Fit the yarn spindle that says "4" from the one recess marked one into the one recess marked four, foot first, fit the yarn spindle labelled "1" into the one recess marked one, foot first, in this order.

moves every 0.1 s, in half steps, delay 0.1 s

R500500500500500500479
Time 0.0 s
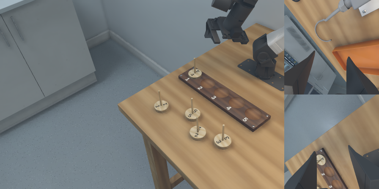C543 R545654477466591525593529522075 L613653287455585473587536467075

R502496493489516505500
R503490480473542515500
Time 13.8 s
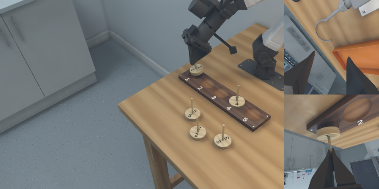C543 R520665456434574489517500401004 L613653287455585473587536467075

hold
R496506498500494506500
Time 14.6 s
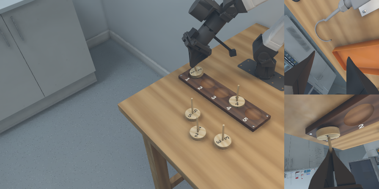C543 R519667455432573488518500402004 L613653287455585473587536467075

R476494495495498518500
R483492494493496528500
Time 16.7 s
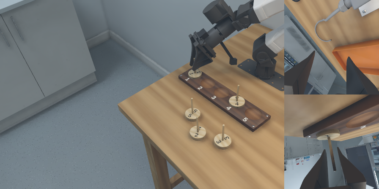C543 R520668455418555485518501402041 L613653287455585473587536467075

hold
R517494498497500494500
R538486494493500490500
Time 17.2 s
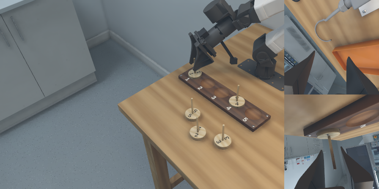C543 R521666456417555487517501401041 L613653287455585473587536467075

hold
hold
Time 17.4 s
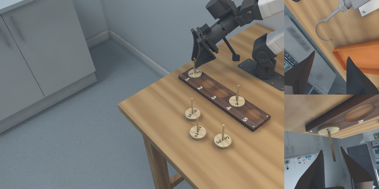C543 R524665456419556486516498401041 L613653287455585473587536467075

R515506489497496491504
R507490490496498490500
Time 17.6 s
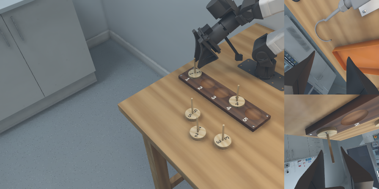C543 R525666455420558484517496401044 L613653287455585473587536467075

R505468490495502486518
R503442492495502486500
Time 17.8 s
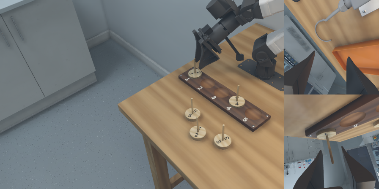C543 R525664455421559483518496402057 L613653287455585473587536467075

R502420493496504487512
R499414499497504491500
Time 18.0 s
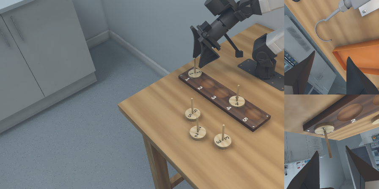C543 R524659454422560483518495402074 L613653287455585473587536467075

R496422501499502496500
R501450501499502496500
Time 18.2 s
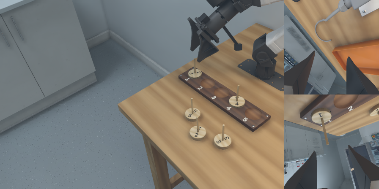C543 R522650454421559483518496402075 L613653287455585473587536467075

R506478500499502496500
hold
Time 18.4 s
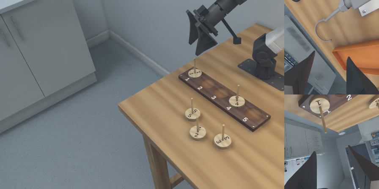C543 R522646455421559484518496402075 L613653287455585473587536467075

hold
R507504499
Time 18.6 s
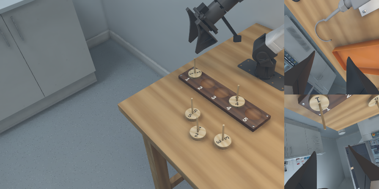C543 R522646454421559483518496402075 L613653287455585473587536467075

hold
hold
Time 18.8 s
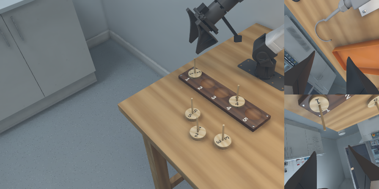C543 R522646454421559483518496402075 L613653287455585473587536467075

hold
hold
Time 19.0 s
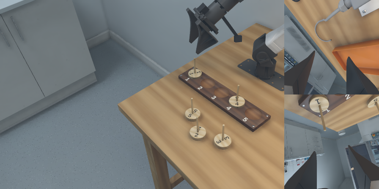C543 R522646454421560483518496402075 L613653287455585473587536467075

hold
hold
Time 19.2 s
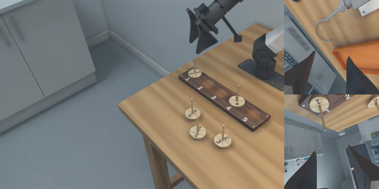C543 R522646454421560483518496402075 L613653287455585473587536467075

hold
hold
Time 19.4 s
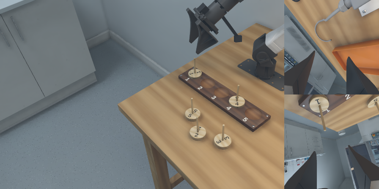C543 R522646454421560483518496402075 L613653287455585473587536467075

hold
hold
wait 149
done
